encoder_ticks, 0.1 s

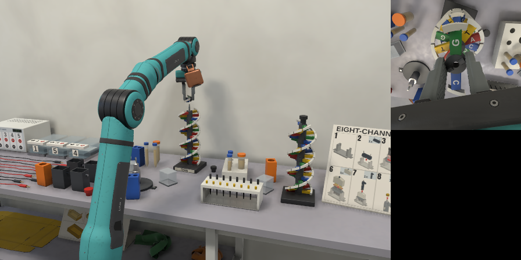R joints -13 14 62 1 102 152, 759 166 337, 2 2 -100, 66 -75 0, 26. Base. Camera -494 -777 590, 78 57 -25, 58 -81 -1
1898,2207,2751,2054,3214,3775,26,0,0,2048

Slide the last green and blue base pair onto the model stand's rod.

1899,2204,2764,2056,3202,3776,0,0,0,2048
